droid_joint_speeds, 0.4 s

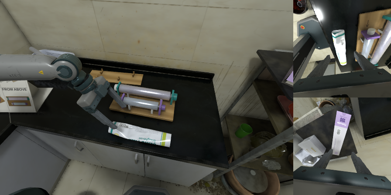R joints 144 63 -123 101 89 -90 -112, 607 -517 1170, 39 -26 -88, 59 81 2, 78. L joints 94 60 -102 132 -80 55 -30, 432 158 894, -6 -49 -87, 99 -13 1, 100. Torso joints 641. Base. Head 6 49. Camera 132 8 1364, 66 7 -75, 10 -100 0

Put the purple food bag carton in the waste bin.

[-0.08, 0.06, 0.10, 0.03, -0.04, -0.10, 0.09, 0.39, -0.02, 0.02, 0.00, 0.00, 0.02, -0.03, -0.03, 0.22, 0.002, 0.000, 0.000, 0.000, 0.00, 0.00]
